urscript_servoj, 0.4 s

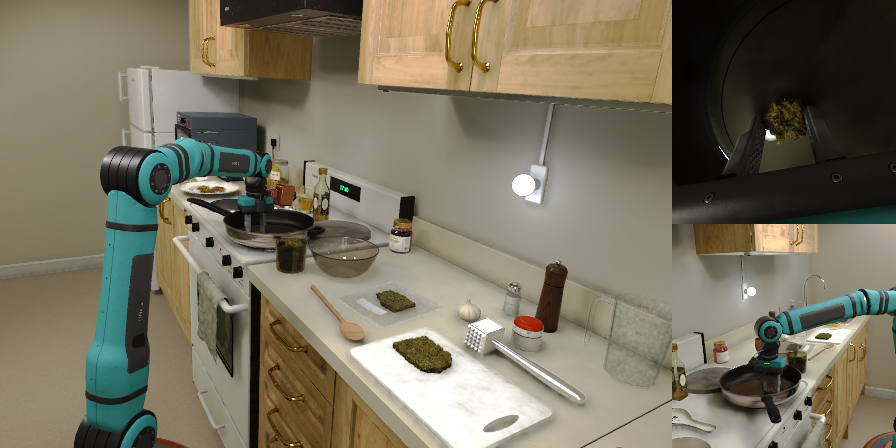R joints -26 6 94 0 80 127, 658 287 948, 0 0 -100, 98 -19 0, 41. Camera -278 -956 1442, 70 65 -28, 69 -72 6
servoj([-0.4467, 0.1123, 1.6340, 0.0039, 1.3920, 2.2116])
rq_move(160)

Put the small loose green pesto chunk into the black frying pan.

servoj([-0.4483, 0.1131, 1.6344, 0.0027, 1.3915, 2.2134])
rq_move(114)
